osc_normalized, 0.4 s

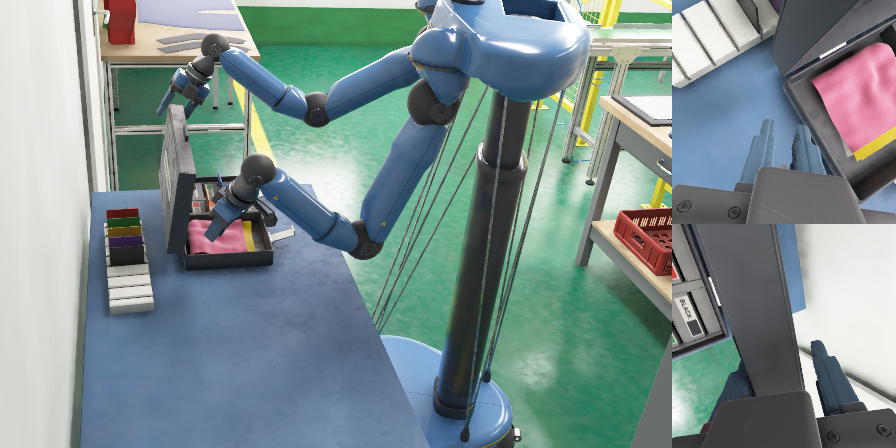R 763 -71 251, 49 19 -85, 80 30 53, 52. L 542 311 139, 47 -17 -87, -33 -94 1, 20. Base. Camera 138 1868 1102, 7 -86 -50, -99 -12 8

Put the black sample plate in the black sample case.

[-0.030, -0.010, -0.002, 0.000, 0.000, 0.000, -0.10, 0.041, 0.179, 0.002, -0.001, 0.001, 0.160, 0.57, 0.000, 0.000, 0.000]
